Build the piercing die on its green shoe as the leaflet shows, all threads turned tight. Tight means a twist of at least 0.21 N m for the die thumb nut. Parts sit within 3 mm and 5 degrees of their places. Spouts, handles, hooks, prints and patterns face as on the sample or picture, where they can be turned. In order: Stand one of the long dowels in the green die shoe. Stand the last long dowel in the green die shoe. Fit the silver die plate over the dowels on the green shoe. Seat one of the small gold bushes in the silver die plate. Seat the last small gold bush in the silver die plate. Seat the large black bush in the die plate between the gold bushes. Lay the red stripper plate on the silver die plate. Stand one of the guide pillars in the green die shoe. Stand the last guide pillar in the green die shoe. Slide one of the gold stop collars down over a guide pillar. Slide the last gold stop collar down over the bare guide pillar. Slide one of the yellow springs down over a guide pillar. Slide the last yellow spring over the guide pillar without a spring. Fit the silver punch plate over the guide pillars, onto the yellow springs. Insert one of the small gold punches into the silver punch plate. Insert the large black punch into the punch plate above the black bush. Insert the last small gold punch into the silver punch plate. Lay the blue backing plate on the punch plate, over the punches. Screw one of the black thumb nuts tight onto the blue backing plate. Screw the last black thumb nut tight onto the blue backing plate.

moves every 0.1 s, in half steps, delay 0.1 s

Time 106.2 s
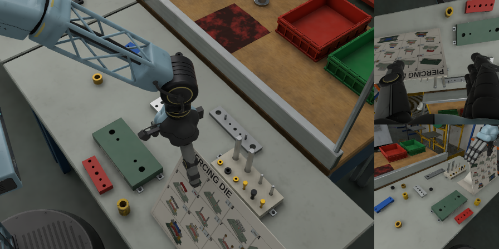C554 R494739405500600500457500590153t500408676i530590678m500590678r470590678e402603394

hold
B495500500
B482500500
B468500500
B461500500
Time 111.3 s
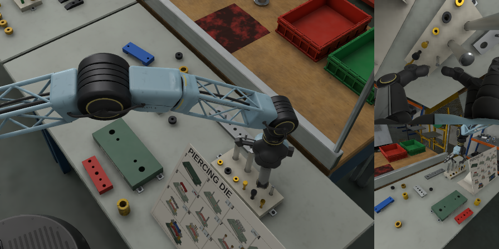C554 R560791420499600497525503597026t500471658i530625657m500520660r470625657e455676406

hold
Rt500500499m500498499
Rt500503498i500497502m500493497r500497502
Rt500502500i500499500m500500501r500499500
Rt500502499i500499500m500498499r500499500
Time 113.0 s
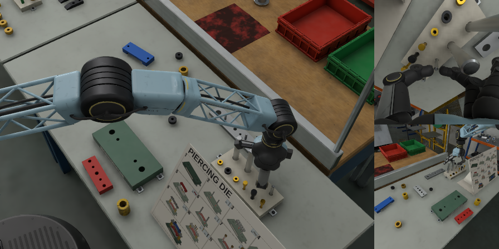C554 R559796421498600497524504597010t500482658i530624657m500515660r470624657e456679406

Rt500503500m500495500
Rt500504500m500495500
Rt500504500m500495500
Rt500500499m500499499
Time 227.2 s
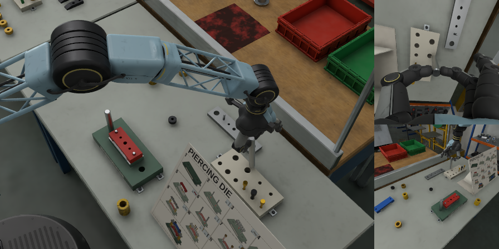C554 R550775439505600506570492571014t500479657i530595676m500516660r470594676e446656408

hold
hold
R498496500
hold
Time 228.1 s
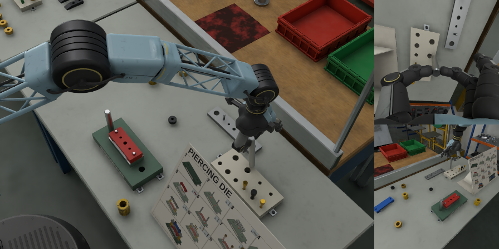C554 R550775439505600506570492571014t500479657i530595676m500516660r470594676e446655408

hold
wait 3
R498486500
R494476501
R481472506
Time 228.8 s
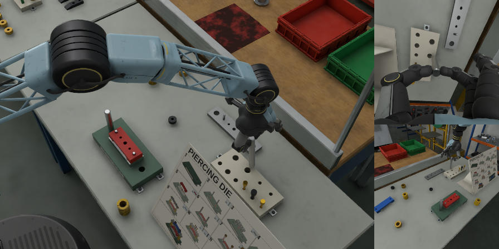C554 R550775439505600506570492571014t500479657i530594676m500516660r470594676e446655408

R467478511
R452488518502500502500
R438492523
R419496527502500504500
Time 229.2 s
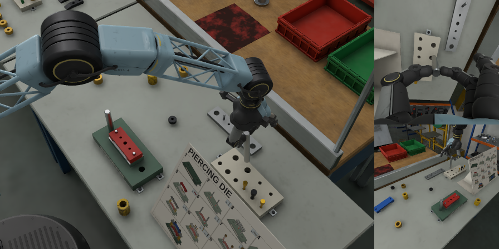C554 R544771442505600506570492571014t500479657i530595676m500516660r470594676e442649408

R407494532502498504500
R399496532504498504500
R396496525504498504500
R394496517503498506500
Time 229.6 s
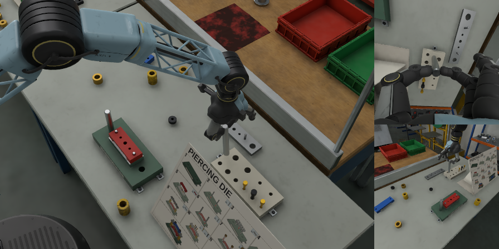C554 R527770448504600508569492572014t500479657i530594676m500516660r470594676e434638409

R393496511503498506500
R392498499503498506500
R393498487505500506500
R394496477505500506500
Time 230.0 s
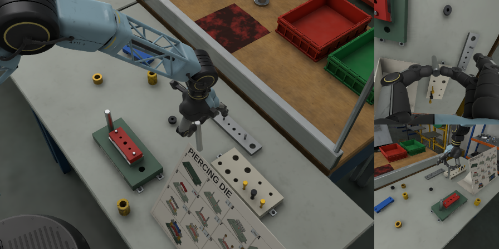C554 R506771450501599510569492572014t500479657i530594676m500516660r470594676e424627407

R396496467503498508500
R399498457503498508500
R404498454503498506500
R410498452504498504500
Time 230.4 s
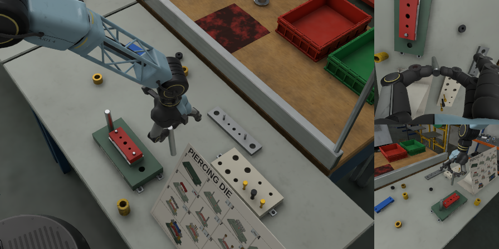C554 R484770444497599513569493572014t500479657i530594676m500516660r470594676e415618402

R419498455502498504500
R435502462502500504500
R450506472502500504500
R465510481
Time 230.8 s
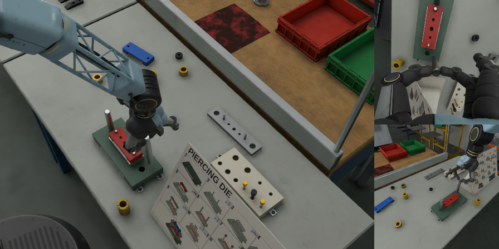C554 R468771436495599515568492573014t500479657i530594676m500516660r470594676e406612396

R479514488t500507497m500486493
R490510495
hold
hold
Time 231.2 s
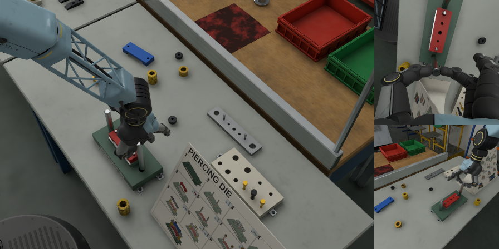C554 R463773433494599516568493573014t500479657i530594676m500516660r470594676e406612394

hold
hold
hold
hold
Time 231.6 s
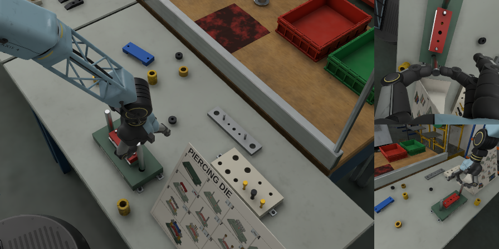C554 R463773433493599516568493573014t500479658i530594676m500516660r470594676e406612394

R498502502
R496506502
R496508504498500502500
R498508504
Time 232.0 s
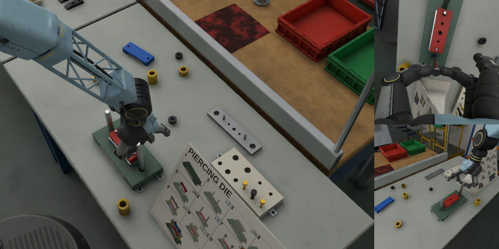C554 R463774433493599516568493573014t500479658i530594676m500516660r470594676e406612394

R498506504
R496506502
hold
R498502500
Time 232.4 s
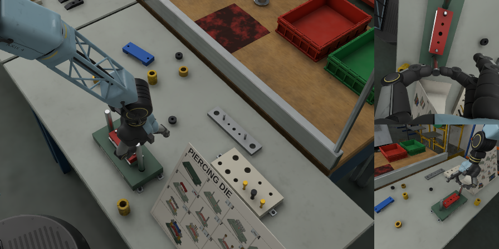C554 R462776434493599515568494573014t500479658i530594676m500516660r470594676e407613395

R500502500
R500504500
R500502500
R500502500
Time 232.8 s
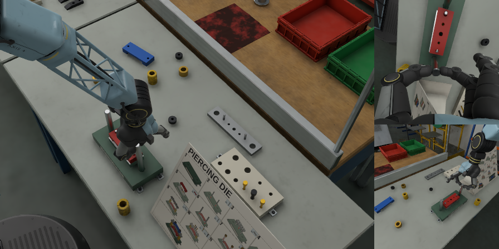C554 R462777434493599515568494573014t500479658i530594676m500516660r470594676e408613395

R502500498
R504500496
R504502494
R502502494
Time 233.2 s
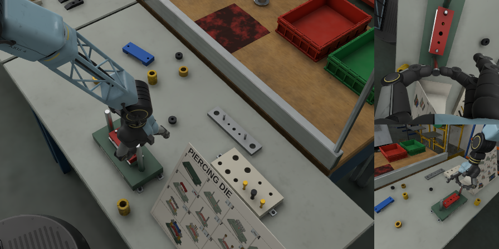C554 R462777434493599515568494573014t500479657i530594676m500516660r470594676e409614395

hold
hold
hold
R500506500
R500510500t500506498m500490495
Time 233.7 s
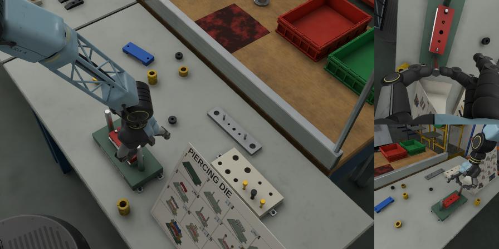C554 R463777433493599515568494573014t500479657i530594676m500516659r470594676e409614395

R500506500t500502500m500496499
R500500500t500499501m500500501
R500488500492500497500
R500476500483500493500t500499500m500501500
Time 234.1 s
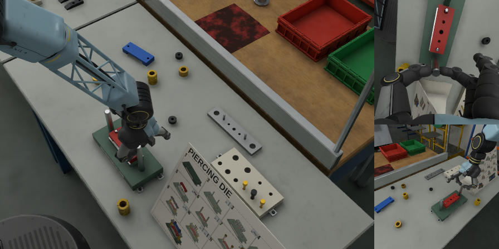C554 R463777433493599515568494573016t500478658i530594676m500517660r470594676e409614395

R500468504479500490500t500499499
R500466504479500490500t500497499m500502499
R500478500485500493500t500496500i500510495m500506500r500510495
Rt500497500i500517491r500519489
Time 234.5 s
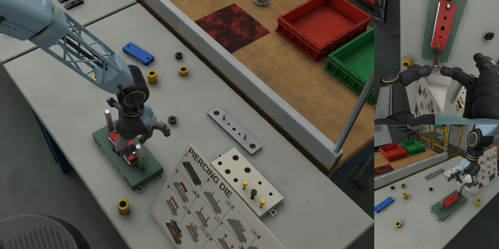C554 R463772433499600502568500573020t500476657i530595676m500519660r470595676e402610405

Rt500499500i500517491r500520488
Ri500516490r500519488
Rt500500501i500514490r500513491
R500500500i500511491r500508494
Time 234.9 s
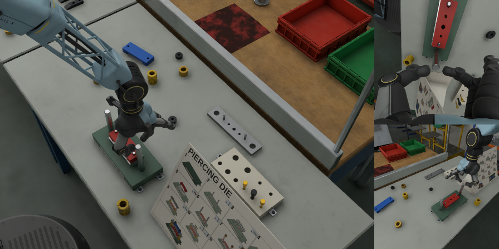C554 R463771433500600500568500573026t500474657i530616664m500523660r470619662e400609407

Rr500504497
hold
Ri500504496
Rr500502498
hold
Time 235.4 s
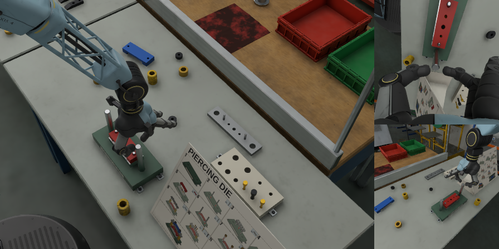C554 R463771433500600500568500573027t500474658i530621660m500524660r470623659e400609407

hold
R500502500t500504500i500503497m500496500r500502498
R500504500t500505500m500495500
R500504500t500505500m500495500
R500504500t500504500m500495500
R500504500t500503500m500495500
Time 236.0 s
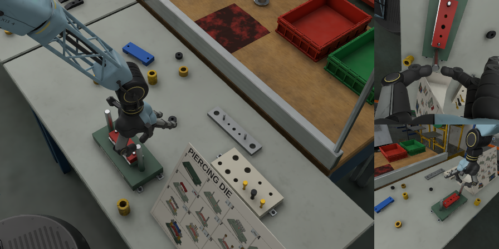C554 R463772433500600500568500573017t500478658i530621661m500519660r470622659e401609407

R500506500t500503500m500495500
R500510500t500504500m500495500
R500514500t500499500m500495500
R500518498t500502498m500495497r500502498
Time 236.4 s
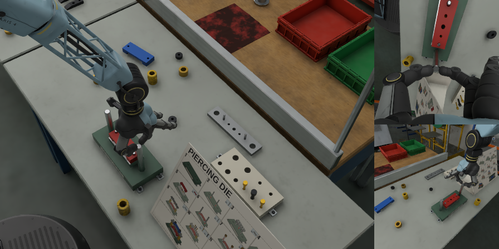C554 R463773433500600500568500573011t500481658i530620661m500515660r470622659e402609408

R500522498i500502498r500500499
R498526500i500501499r500499500
R498528500m500495499
R498532500
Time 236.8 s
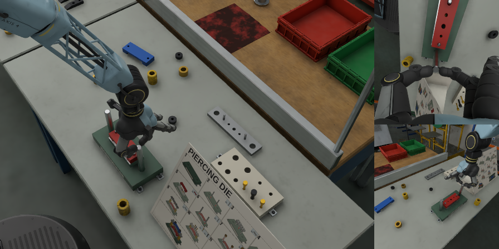C554 R463775433500600500568500573012t500480656i530619662m500515658r470618663e403610408

R498534500
R498538500
R498538500
R498538500
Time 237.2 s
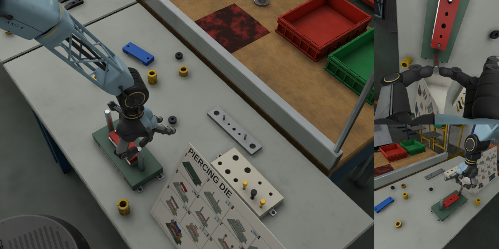C554 R463777432500600500568500573012t500480655i530618662m500515657r470616664e405612409

R498534500
R498530500
R498530500
Ri500502498r500505496
hold
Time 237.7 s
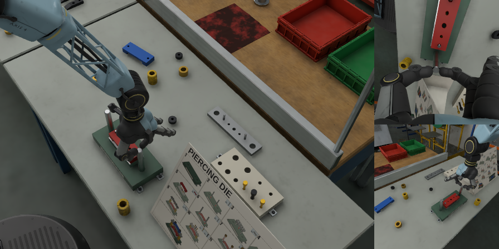C554 R463779432500600500568500573013t500480654i530618662m500516656r470616664e407613409

hold
R498520500
R498512500
R498502500e503502488
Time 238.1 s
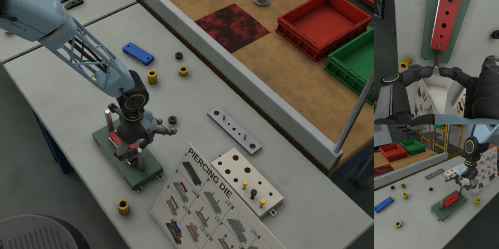C554 R463779433500600500568500573013t500480654i530616664m500515656r470619662e406613409

R498494500t500502501i500503497m500496501r500501499e499498488
R498492500t500501499i500501499m500499499e497496492
R498488502t500499498i500501500m500501498r500501500e492492497
R496474506t500495500i500505496m500507500r500503498e482486498
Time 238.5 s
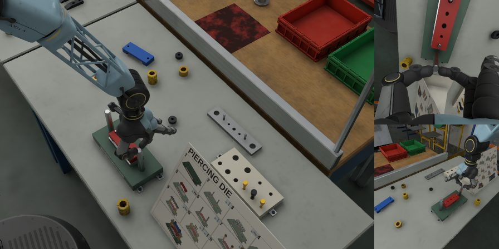C554 R463778432500600500568501573009t500481656i530614666m500513658r470619662e406612407

R495464512t500494502i500507494m500509502r500504496e472482500
R490474519i500508494r500505496
R490494525i500506495m500505502
R493504517t500498501r500502498
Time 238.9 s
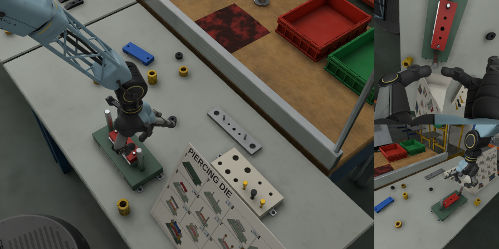C554 R462772435500600500568500573022t500476657i530621661m500521658r470622659e401609408

R498504506r500501499
Ri500501499
hold
hold
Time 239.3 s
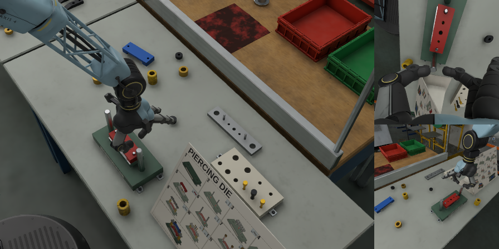C554 R461773437500600500568500573026t500474657i530624658m500523660r470624657e401609409

Rt500498503m500503503
Rt500484514i500502498m500517513
Rt500462521m500541520
Rt500446516m500551515
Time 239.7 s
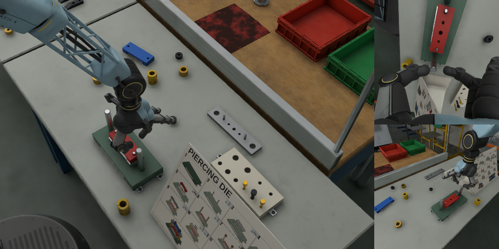C554 R461773437500600500568500573035t500470662i530623659m500528665r470625657e401609409

Rt500449505m500544505
Rt500470499i500503497m500530498
Rt500483497
Rt500493498
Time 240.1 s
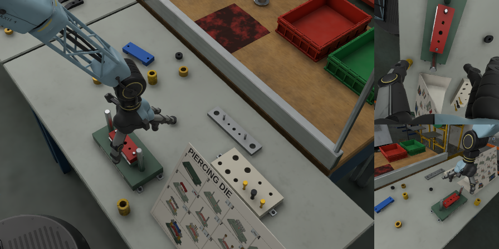C554 R461773437500600500568500573147t500414678i530623659m500584679r470625657e401609409

hold
R495490508t500502499i500502498m500496500
R490472521t500506499m500492500
R478464546t500509499m500489500
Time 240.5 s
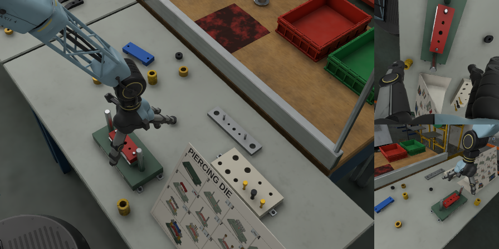C554 R461773437500600500568501573153t500409676i530622659m500589678r470625657e401609409

R463470577t500510500m500490500
R454486598t500510500m500490500
R449498606502498500500t500508500m500490500
R449506606t500507500m500489500
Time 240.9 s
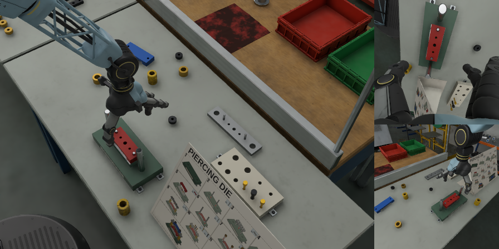C554 R455767450500600500568500573132t500420676i530621660m500576678r470625657e395606414

R449510606t500506500m500489500
R449514608t500507500m500489500
R449518606502500498500t500507500m500489500
R449520604t500508499m500489500
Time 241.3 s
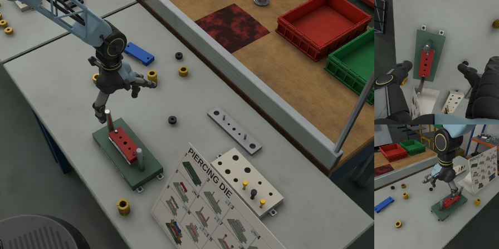C554 R445769472500600500568500573111t500428676i530621660m500562678r470625657e393607425

R451520604t500508500m500488500
R451524604t500509500m500488500
R451526602t500509500m500488500
R449528602t500510500m500488500
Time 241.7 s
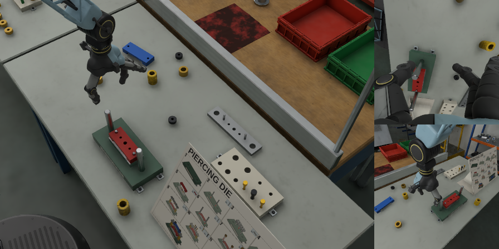C554 R435773493501600501568499573089t500437676i530621660m500548678r470625657e392611438

R449530602504498498500t500510500m500495500
R451536602t500509500m500495500
R454540598t500509500m500496500
R454548596t500510500
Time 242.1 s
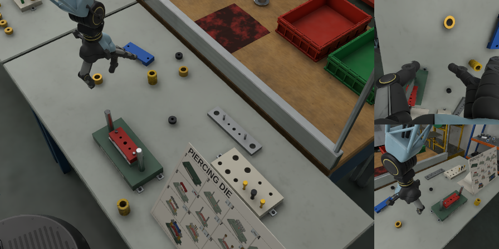C554 R425779513501600502567498574068t500448676i530621660m500539678r470625657e391617452

R456556591t500511500
R461562579t500503499m500494499r500499501
R471566560t500512497i500500499m500479494r500495504
R481560539t500502500i500503497m500501500r500500499
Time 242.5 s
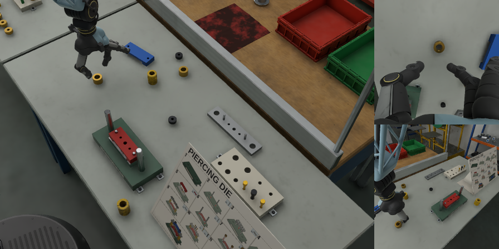C554 R417790531501600501567498574054t500458676i530621660m500535678r470625657e390627468

R490548519t500503500m500502501r500501499
R497530508t500500501i500505496m500512503
R498516500i500505496m500506501
R500508498i500505496
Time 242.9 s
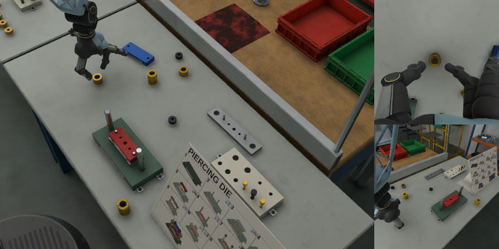C554 R414800537502600502567498574047t500462675i530621661m500532678r470624657e391634477

Ri500502498
R500500500
hold
hold
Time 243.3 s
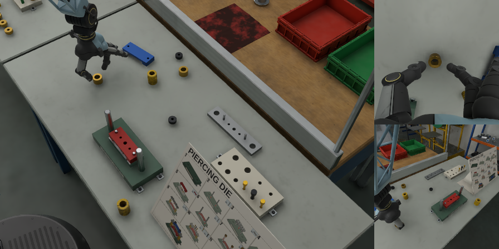C554 R414801537502600502567497574050t500462676i530624657m500535678r470625657e391635477

hold
R500508498
R496516498502500498500
R496524498
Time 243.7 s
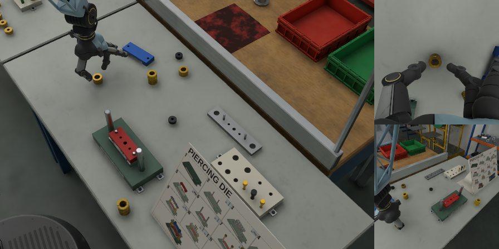C554 R414801537502600502567497574050t500462676i530624657m500535678r470625657e391635477

R496526498
R500524498
R500518498t500502500m500498500
R500512500t500505500m500495500
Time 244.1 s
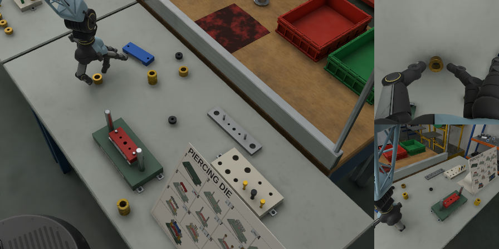C554 R413806537502600503567496574050t500462676i530624657m500535678r470625657e391638480

R500508500m500495500
Rt500505500m500495500
Rt500505500m500495500
Rt500505500m500495500
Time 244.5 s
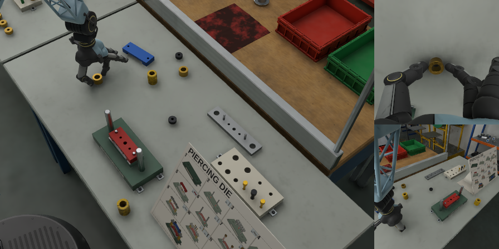C554 R413808537502600503567496574041t500467676i530624657m500530678r470625657e391639481

Rt500505500m500495500
Rt500501500m500499500
Rt500507498i500497502m500489496r500497502
Rt500514496i500493506m500478492r500493506
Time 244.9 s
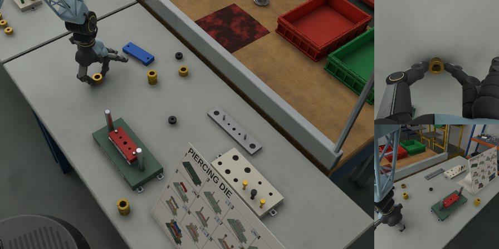C554 R413808537503600503567496574035t500470676i530624657m500527678r470624657e391639481

Rt500519493i500493506m500471488r500492506
Ri500492506r500492506
R500490500t500519493i500492506m500471489r500492506
R500474498i500492506r500492505
